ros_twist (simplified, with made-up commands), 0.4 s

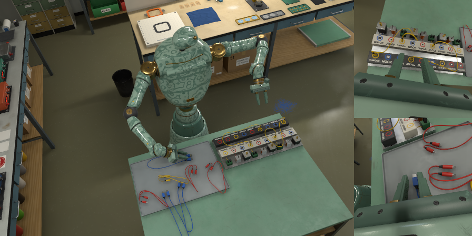R 558 -176 67, 12 81 -57, 99 -15 -1, 21. L 462 385 241, 70 -7 -71, -9 -100 1, 40. Base. Camera 1535 -382 1640, -63 12 -77, 29 95 -9

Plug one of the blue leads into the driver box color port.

right_twist: {linear: {x: 0.004, y: 0.021, z: -0.067}, angular: {x: 0.00, y: -0.03, z: -0.02}}
right_gripper: {position: 0.021}
left_twist: {linear: {x: 0.000, y: 0.000, z: 0.000}, angular: {x: 0.00, y: 0.00, z: 0.00}}
left_gripper: {position: 0.040}
cmd_vel: {linear: {x: 0.000, y: 0.000}, angular: {z: 0.000}}
